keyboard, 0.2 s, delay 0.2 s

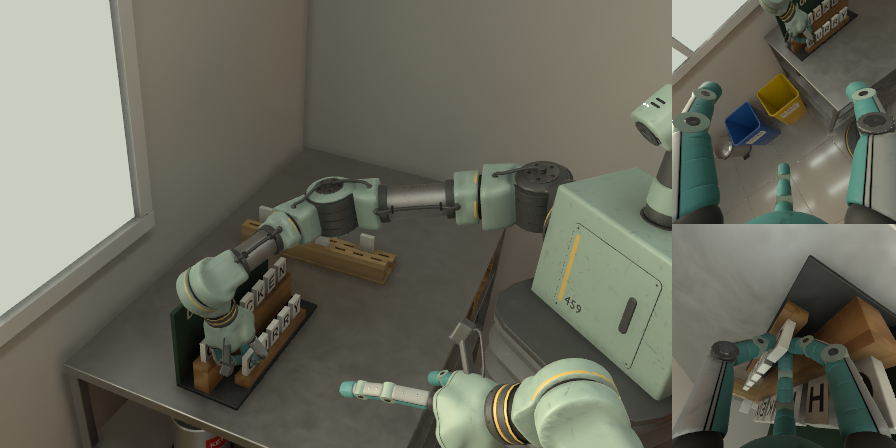R -117 924 960, 23 93 30, -89 7 46, 11, tips 0 -19 147, 9 7 145, -8 7 146. L 114 628 558, -58 64 49, 61 -5 79, 142, tips 0 82 147, 71 -41 147, -71 -41 147. Base. Camera 991, 3 54 84, 100 -6 0

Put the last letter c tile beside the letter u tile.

R> d6 r19 s2 k1 j1 z16 thumb 0 -2 0 index 4 2 1 middle -7 4 1
